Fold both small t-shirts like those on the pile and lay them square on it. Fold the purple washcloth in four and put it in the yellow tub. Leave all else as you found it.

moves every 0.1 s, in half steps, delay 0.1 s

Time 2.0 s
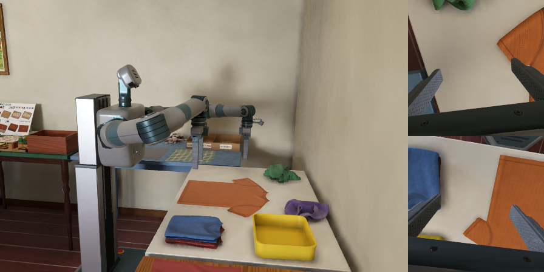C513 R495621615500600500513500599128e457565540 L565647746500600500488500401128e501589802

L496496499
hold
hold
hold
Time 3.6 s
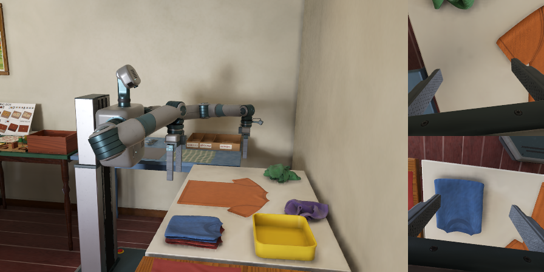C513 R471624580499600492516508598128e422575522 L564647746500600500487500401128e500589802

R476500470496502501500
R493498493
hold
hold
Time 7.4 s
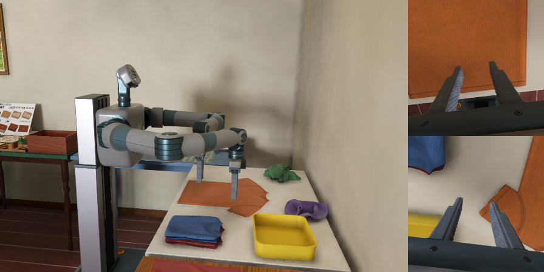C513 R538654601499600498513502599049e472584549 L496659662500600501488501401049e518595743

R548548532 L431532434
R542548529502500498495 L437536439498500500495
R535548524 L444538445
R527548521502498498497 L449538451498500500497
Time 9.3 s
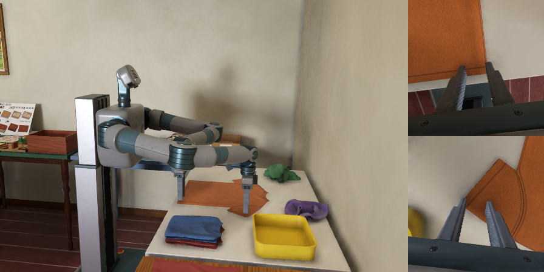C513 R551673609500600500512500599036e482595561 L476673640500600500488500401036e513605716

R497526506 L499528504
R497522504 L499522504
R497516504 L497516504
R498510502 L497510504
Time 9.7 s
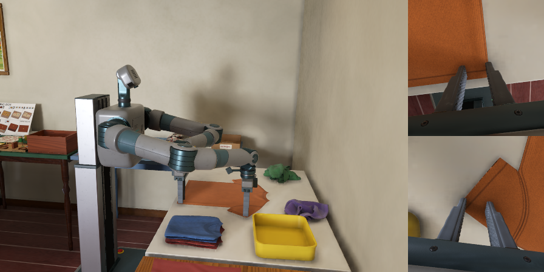C513 R551677610500600500512500599036e482597561 L476677641500600500488500401036e513608717

R498506502 L498506502
hold
hold
R497504504500500500492 L497504504500500502492
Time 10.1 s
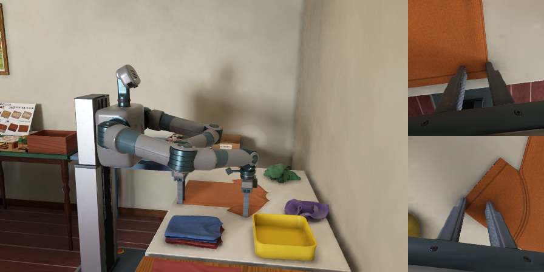C513 R551678610500600500512500599036e482598562 L476678641501600500488500401036e513608717

R499504506500500500490 L499504506500500502490
R499504508500500500495 L499504508500500500495
R499504508500500500490 L499504508500500500491
R499504508500500500494 L499504508
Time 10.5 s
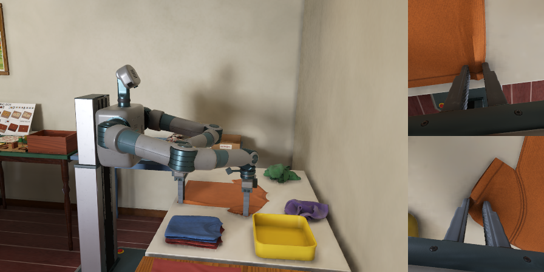C513 R551678610500600500512500599017e482598562 L476678642500600500488500401018e513609717

R499504508500500500497 L499502508498500500497
R498504510 L500502510
R498504510500500500491 L500502510500500500494
R498502510 L500502510
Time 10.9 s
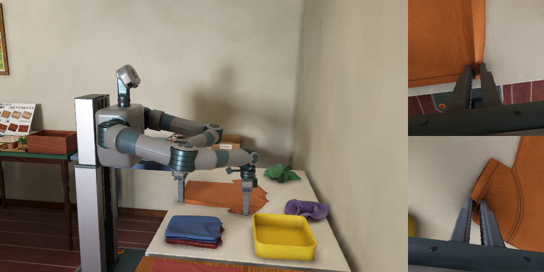C513 R552678611500600500513500599008e483598562 L476678643500600500488500401009e513609718

R498502510500500500497 L499502508500500500497
R498502510 L501502508
R498502510 L501502508
R498502510 L500502510
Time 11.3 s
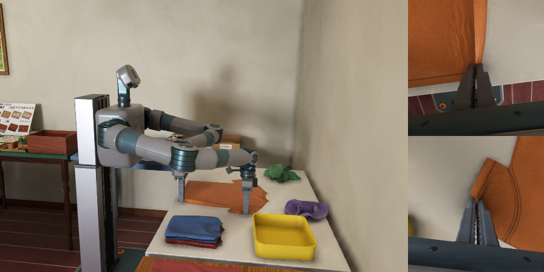C513 R552678612500600500513500599004e483598563 L476678644500600500488500401005e514609719

R498502510 L498502510
R497502508500500500490 L499502508500500500490
hold
R497502504
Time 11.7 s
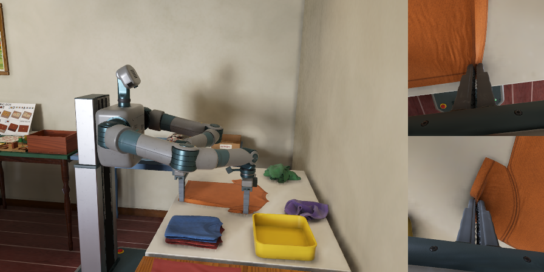C513 R552678613500600500513500599003e483598564 L476678644500600500488500401005e514609720

R498498502 L497500504
R497484504e502488502 L497492504
R499468508 L499482506
R500448512 L499474508
R500440514 L499474508
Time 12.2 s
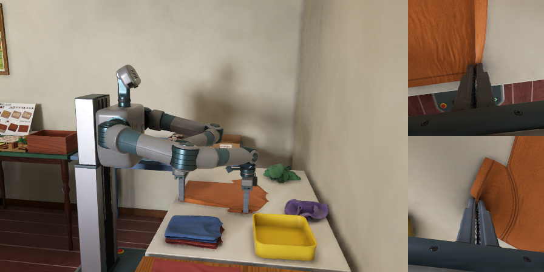C513 R552676614500600500513500599003e484596564 L476677645500600500488500401004e514608720

R498452512 L499482508
L499490504
hold
hold
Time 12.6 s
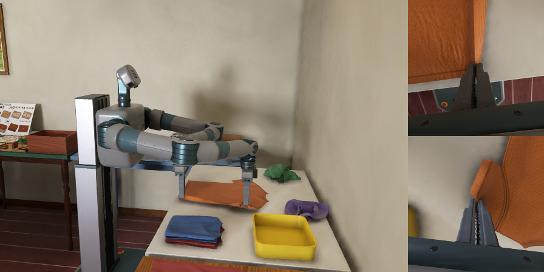C513 R552668615500600500513500599003e484592564 L476674646500600500488500401004e514606721

hold
hold
hold
R500482510498500500500 L498496502496500501500
R501468518496500501500 L499494504492500501500
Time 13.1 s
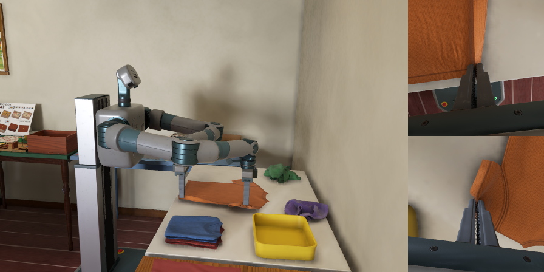C513 R552668615500600500513500599003e484592564 L476674646500600500488500401004e514606721

R503454531494500501500 L499488508488500502500
R502452539492500501500 L498486512486500502500
R505452547490500500500 L500484514486500502500
R503452555490500500500 L499482516484500501500
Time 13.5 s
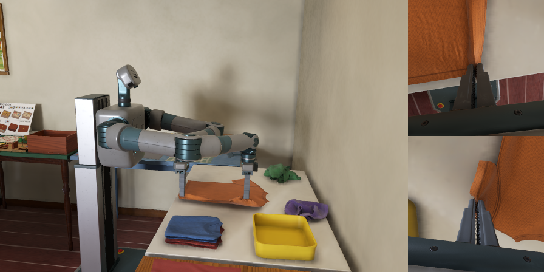C513 R553661620500600496513504599003e487589568 L476672647499600493488493401004e515606726

R506456564489500502500 L501482518483500503500
R507458572490500500500 L501484520481500503500
R507464580490500500500 L500486524481500503500
R507470586488500500500 L500488524479500503500
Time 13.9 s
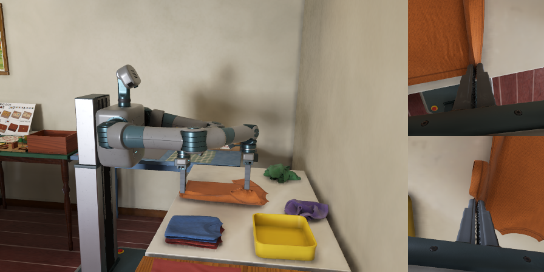C513 R554654631499600490513510599003e492584578 L477669650498599483488483402004e516608735

R508480590488500500500 L500488526479500503500
R508490592488500502500 L502492527479500503500
R510500591490500500500 L502494527481500503500
R508508588490500500500 L502498523481500503500
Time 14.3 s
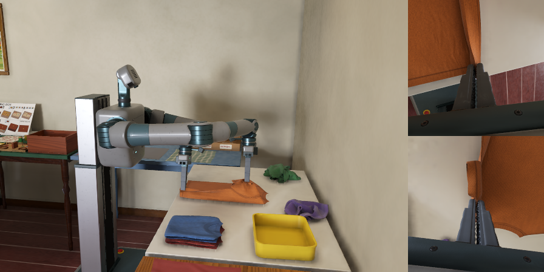C513 R556651646498599483513517598003e498581593 L477668654496596471488471405004e516611747

R509520582490498500500 L500500522481500503500e486522575
R506528578488500500500 L499504520480500501500
R505536568488500500500 L499506518480500501500
R505540559488500500500 L499508516480500501500
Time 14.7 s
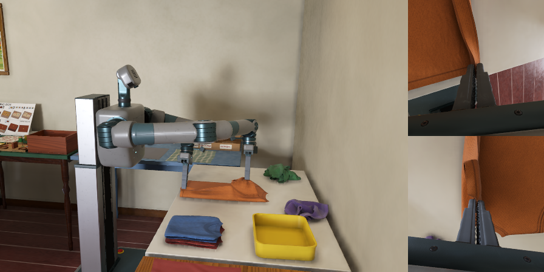C513 R557655661497597477512523596003e502582611 L478668658495592460489460409004e514615760

R505544547490500500500 L500510512482500501500
R504548539492500501500 L498510510484500501500
R502550529492500499500 L499512508484500501500
R501548520492498499500 L499512506486500502500
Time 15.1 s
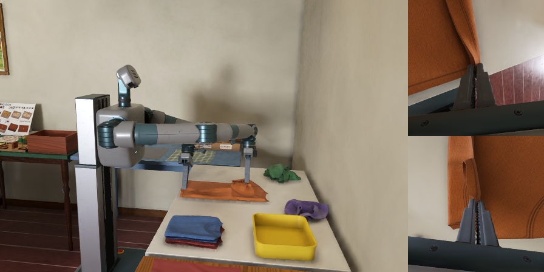C513 R559663669496596471512529595003e503587626 L478670660494587451489450414004e510621771

R500546514492498499500 L500512502486500502500
R499540508494500501500 L498510500488500502500
R498528502
R498512500498500500500
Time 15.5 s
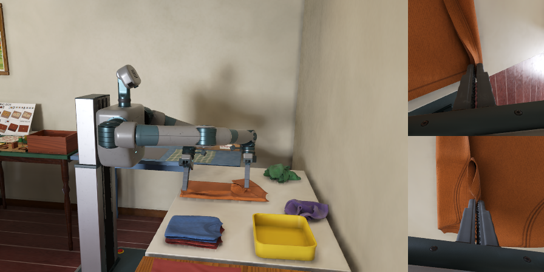C513 R559671672496594467512534593003e503593634 L478672661493582444490443418004e506626779

L498500498
hold
R496498497
hold
hold
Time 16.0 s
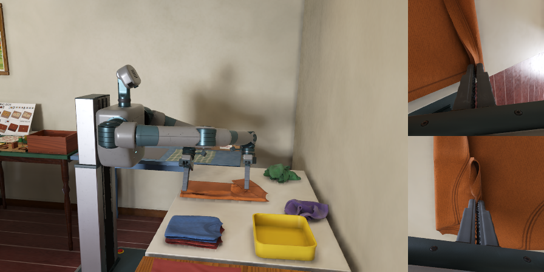C513 R559672672496594466512534593003e502594635 L478672661493582443490443419004e505627780

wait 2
R499498496 L496498497
L497498495
hold
R497498495 L497500495
hold
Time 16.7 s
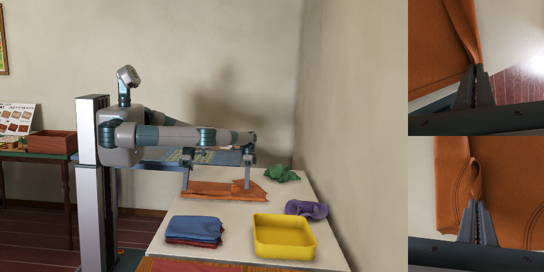C513 R559672672496594466512534593003e502594634 L478672661493582443490443419004e505627779

hold
hold
hold
R499488492
R501478482 L498500500
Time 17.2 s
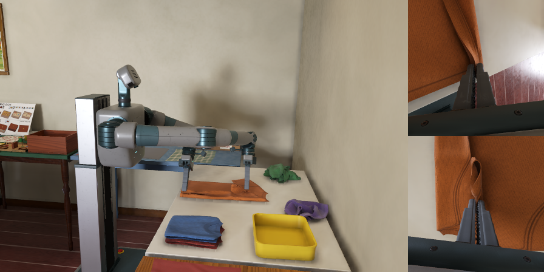C513 R559672671496594466512534593003e502594634 L478672660493582443490443419004e505627779

R505476470
R504484464 L498502498
R503498466
R503508470 L498502498
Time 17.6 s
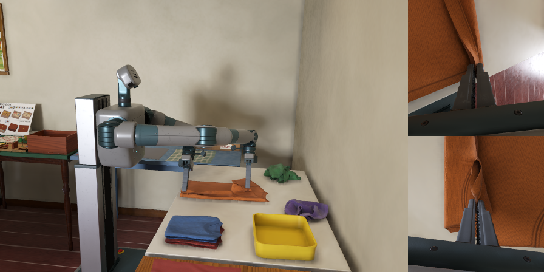C513 R560669667496594466512534593003e503592630 L478673661493582443490443419004e505627779

R501520482
R499524492 L496502499
R498520498
hold
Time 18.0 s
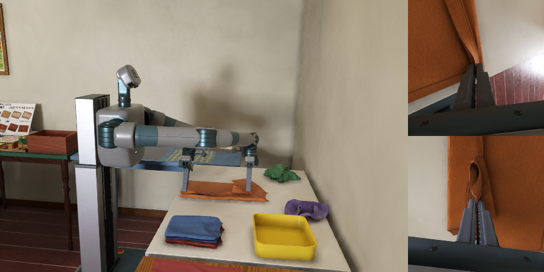C513 R561672664496594466512534593003e503593628 L478673660493582443490443419004e505628779

R498500500
hold
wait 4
R494474499
R490448498
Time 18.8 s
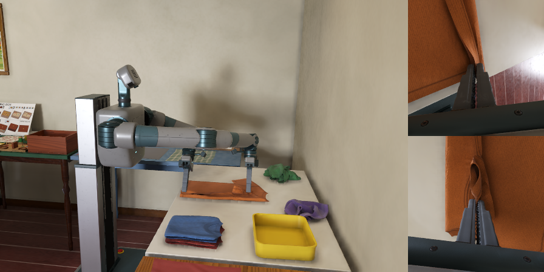C513 R561673664496594466512534593003e503594628 L478673660493582443490443419004e505628779

R490420488506500499500
R488412472512500500500
R490412448520502499500
R487424427525502498500
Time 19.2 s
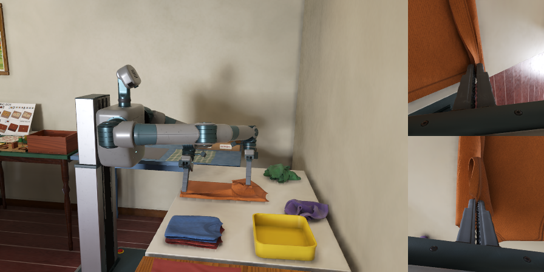C513 R559661662497595470512530595003e503587622 L478673661493582443490443419004e505628779

R488440413527500498500
R486456409529500498500
R487474417525500498500
R488486433520500499500
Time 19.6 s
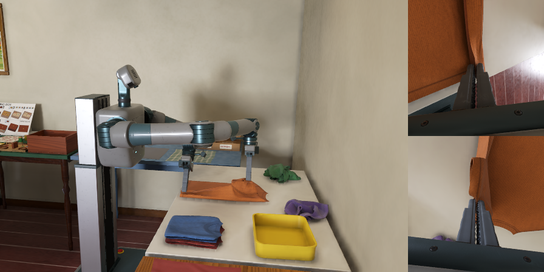C513 R558651647499599486512514598003e499581599 L478673660493582443490443419004e505628779

R493496465
R497500495502500500500
R503508533490500500500
R505516559482500501500
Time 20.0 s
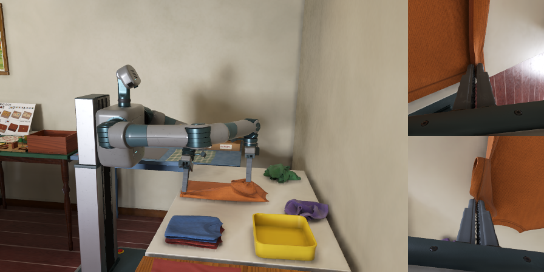C513 R557650642499600492512508599003e496582588 L478673660493582443490443419004e505628779

R506532574475500502500
R508546578473500502500
R506558574473500502500
R506566566475500502500
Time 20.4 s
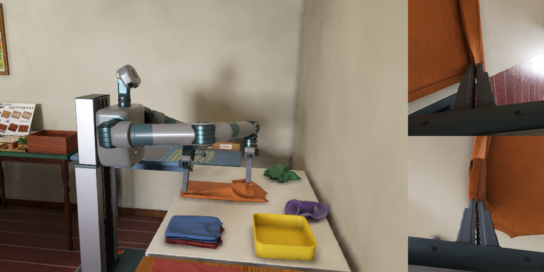C513 R558656654497598478512522597003e501583604 L478673660493582443490443419004e505628779

R504568551480500501500
R502566537484500499500
R502554523
R500542514
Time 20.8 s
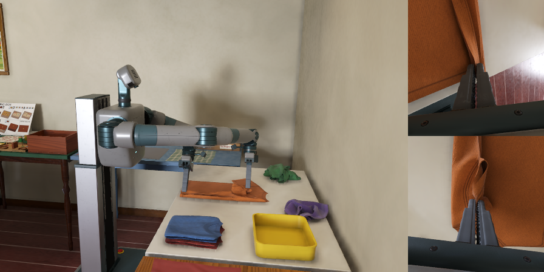C513 R559668663495594466512534593003e503590624 L478673661493582443490443419004e505628779

R499524506
hold
hold
hold
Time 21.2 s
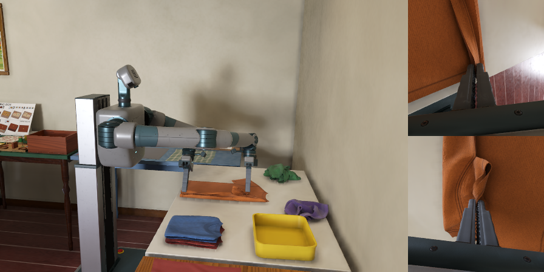C513 R560673664496594466512534593003e503594628 L478673660493582443490443419004e505628779

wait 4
R496498497500500500527 L498498498500500500526
hold
L498496498
R498498500500500500533 L498496502500500500506
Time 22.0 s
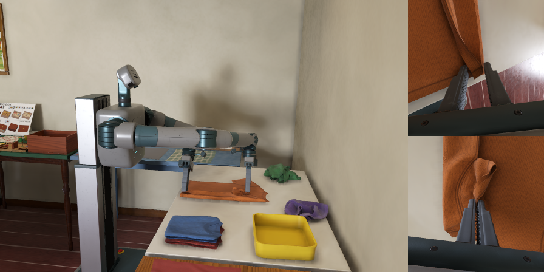C513 R560673664496594466512534593003e503594628 L478673660493582443490443419030e505628779

R500494510 L500492512
R500488524 L502486527
R500470538502500500500 L505470543504500499500
R499454544504500499500 L505458556506500499500
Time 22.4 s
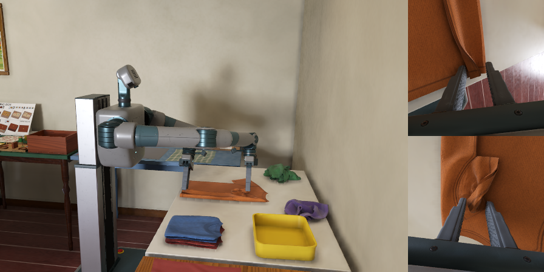C513 R560672667496594466512534593036e503594630 L478672663493582443490443419036e504627781

R497460532 L503464543506502499500
R497476516
hold
hold
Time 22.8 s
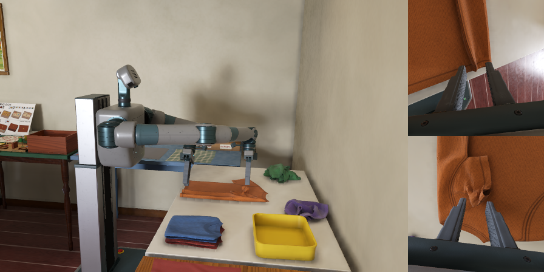C513 R560666672496595468512533594036e503591634 L479667670493584445489445417036e504621788

hold
hold
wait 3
R486478486502500500500 L502486527504500499500
R472456475504500501500 L508474554509500497500e489456545
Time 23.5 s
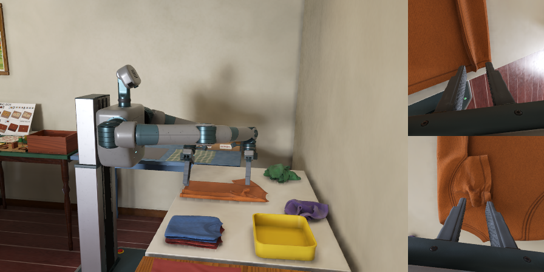C513 R560666672496595468512533594036e502591634 L479667670493584446490445417036e504620788

R457434465506500499500 L514464579512498498500e481438566
R445430465508500499500 L517460586512500498500e474432575
R437432466508500499500 L524460591514500498500
R426436468508500501500 L532460594514500498500
